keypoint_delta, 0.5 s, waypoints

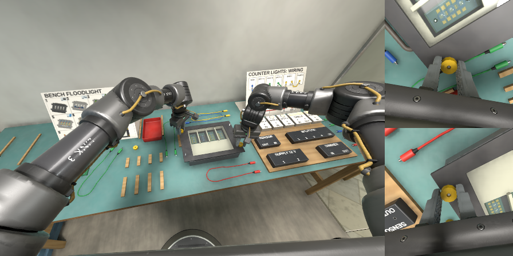R 250 588 426, 0 100 0, -100 0 8, 25. L -63 588 517, 0 100 0, -54 0 -84, 25. Base. Camera 1528, 0 74 67, 100 0 0

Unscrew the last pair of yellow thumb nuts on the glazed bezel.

R500499500490501521511500480 L500499500523500499477500502 B500500500
